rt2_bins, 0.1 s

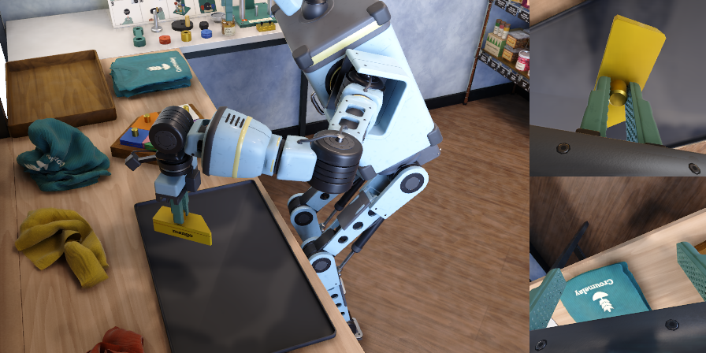R 324 -286 261, 0 0 -100, 0 100 0, 110. L 512 470 119, 0 0 -100, -42 -91 0, 16. Base. Camera 495 1389 909, -14 -78 -61, -99 17 1

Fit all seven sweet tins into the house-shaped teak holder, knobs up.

0 128 128 128 128 128 128 0 128 110 132 128 128 122 226 128 128 128
